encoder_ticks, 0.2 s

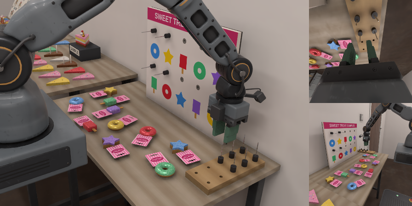R joints 20 50 88 0 42 -20, 543 -177 113, -1 0 -100, 0 -100 0, 32. Torso joints 542. Camera -63 -700 571, 52 73 -43, 82 -57 3
2277,2622,3046,2049,2529,1818,32,542

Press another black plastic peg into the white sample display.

2277,2621,3047,2049,2527,1818,32,542
